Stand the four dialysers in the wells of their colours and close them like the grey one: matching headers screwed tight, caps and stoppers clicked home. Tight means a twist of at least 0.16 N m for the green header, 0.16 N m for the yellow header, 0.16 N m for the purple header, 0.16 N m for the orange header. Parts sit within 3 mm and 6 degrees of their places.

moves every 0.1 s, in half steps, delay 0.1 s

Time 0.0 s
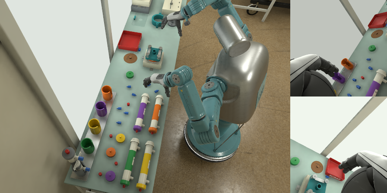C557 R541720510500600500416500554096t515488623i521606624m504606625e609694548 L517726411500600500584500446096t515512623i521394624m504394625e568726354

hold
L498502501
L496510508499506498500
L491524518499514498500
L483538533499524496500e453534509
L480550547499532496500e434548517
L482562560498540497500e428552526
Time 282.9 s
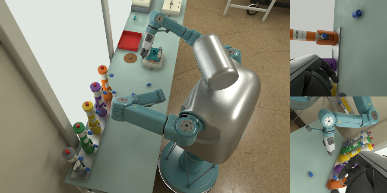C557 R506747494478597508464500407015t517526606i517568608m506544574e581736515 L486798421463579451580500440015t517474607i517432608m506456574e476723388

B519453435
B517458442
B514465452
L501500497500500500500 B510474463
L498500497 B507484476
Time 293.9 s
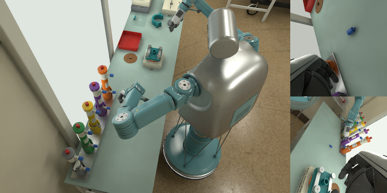C557 R549746544482597514439500420015t517526606i517568608m506544574e627736544 L469793429461583460536474411014t517474607i517432608m506457574e479717362

L520502537505414511500e458504643
L519502536503414512500e474504635
L516500535501414512500e490508622
L516502535499414510500e500514605
L516502535497416509500e506504597
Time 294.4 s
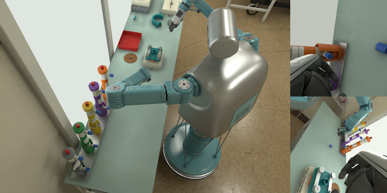C557 R549746544482597514439500420015t517526606i517568608m506544574e627736543 L476794440497582443594484472014t517474607i517432608m506457574e469719403

L518504534496416508500e511488593
L518504534494416509500e516476590
L518506534494416509500e518490574
L518510534493416507500e520502563
L519514533491416504500e520516552
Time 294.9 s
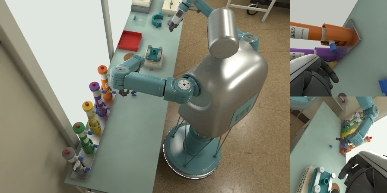C557 R549747544482597514439500420015t517526606i517568608m506544574e627736544 L482795449534581452587492548014t517474607i517432608m506457574e473717425

L522520536491418504500e519530540
L522530533491426501500e518542531
L517538525493448500500
L511538517497470499500
L506524508
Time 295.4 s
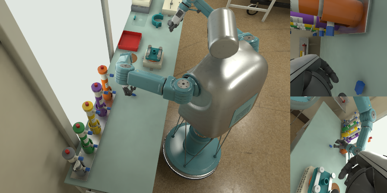C557 R549746544482597514439500420015t517526606i517568608m506544574e627736544 L487801458555579473544500590014t517474607i517432608m506457574e478725433

hold
L499500498501500502500
L499500498
hold
hold
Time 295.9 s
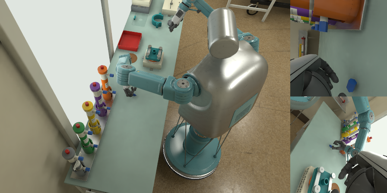C557 R549746544481597514439500420015t517526606i517568608m506544574e627736544 L488804459557579476539500592014t517474607i517432608m506457574e478727434

hold
hold
L500516500
L501530497499500498500
L501534497
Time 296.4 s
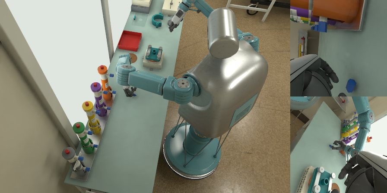C557 R549746544481597514439500420015t517526606i517568608m506544574e627736544 L488807459557579476539500592014t517474607i517432608m506457574e479730434

L500528500t500497499i500503500
L500518500t501495499i501505500
L500508500
Li500505500
Lt500498500i500505500
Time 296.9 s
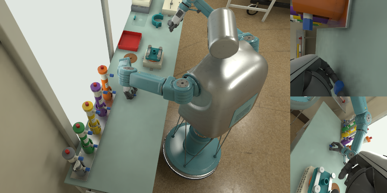C557 R549746544481597514439500420015t517526606i517568608m506544574e627736544 L488812459557578476539500592009t518470606i518436608m506457574e481732436

hold
Lt500500499i501503499
Lt501492496i502509495m500500497
Lt501488494i502512493
L499498498t501492497i501507496m500500497
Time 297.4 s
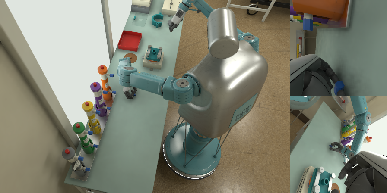C557 R549746544481597514439500420015t517526606i517568608m506544574e627736544 L488812459557579476539500592005t518469606i519440607m506457574e481732436

L494482487500502500500t500492497i501508497m500500497
L486466471501510502500m500500497
L475464452504536499500m500500497
L469470439506562498500t501493497m500500497e471450452
L470476436508576497500t501492496i502509496m500500497e473450448
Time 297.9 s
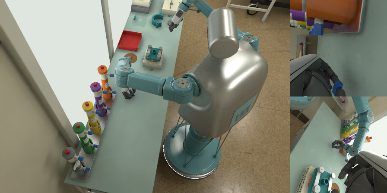C557 R549746544481597514439500420015t517526606i517568608m506544574e627736544 L485806452554579471550498587003t518467606i518441607m506457569e476727429

L475482440509582496500t501490495i502510494m500500497e476458446
L477488443508582494500t501489494i502512493m500500497e481464446
L477492448506582494500t501487493i502514492
L480492448504582492500t501485492i503515491m500499498
L481494450503582491500t502483490i503517489e489502400
